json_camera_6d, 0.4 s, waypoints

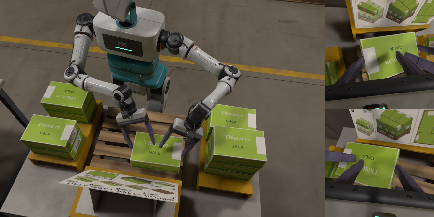R -95 162 1172, 29 88 39, -95 19 26, 102. L 45 185 1158, -42 67 61, -90 -37 -21, 102. Base. Camera 2068, 1 -57 -82
{"right": {"position": [-0.095, 0.162, 1.172], "rotation": [-0.155, 0.442, -0.884, -0.945, 0.194, 0.262], "gripper": 0.102}, "left": {"position": [0.045, 0.185, 1.158], "rotation": [-0.086, 0.644, -0.760, -0.904, -0.371, -0.211], "gripper": 0.102}, "base": [0.000, 0.000, 0.000]}

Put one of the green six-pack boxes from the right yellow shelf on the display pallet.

{"right": {"position": [-0.066, 0.192, 1.219], "rotation": [-0.163, 0.434, -0.886, -0.923, 0.250, 0.292], "gripper": 0.098}, "left": {"position": [0.038, 0.217, 1.208], "rotation": [-0.080, 0.644, -0.761, -0.880, -0.404, -0.249], "gripper": 0.097}, "base": [0.000, 0.000, 0.000]}
